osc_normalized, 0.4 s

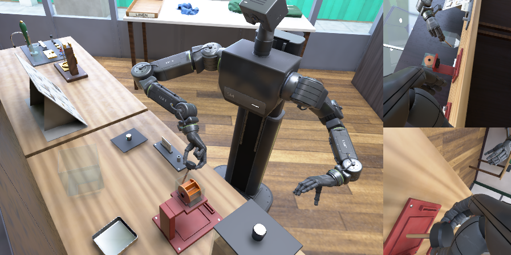R 447 -14 131, 83 21 -52, -42 85 -32, 33, tips 13 15 104, 20 62 105, 5 61 105, -9 36 47, -19 35 43. L 227 374 39, 72 -2 -69, -41 80 -45, 81, tips 13 10 103, 18 -89 104, 3 -90 105, -11 -90 102, -24 -88 86. Camera 998 377 880, -62 -45 -64, -62 78 5

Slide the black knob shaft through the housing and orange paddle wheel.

[-0.106, 0.354, 0.095, 0.099, -0.592, -0.245, 0.54, 0.000, 0.000, 0.000, 0.000, 0.000, 0.000, 0.000, 0.000, 0.000, 0.000, 0.000, 0.000, 0.000, 0.000, 0.000, 0.001, 0.002, -0.001, 0.000, 0.000, 0.000, -1.00, 0.000, 0.000, 0.000, 0.000, 0.000, 0.000, 0.000, 0.000, 0.000, 0.000, 0.000, 0.000, 0.000, 0.000, 0.000]
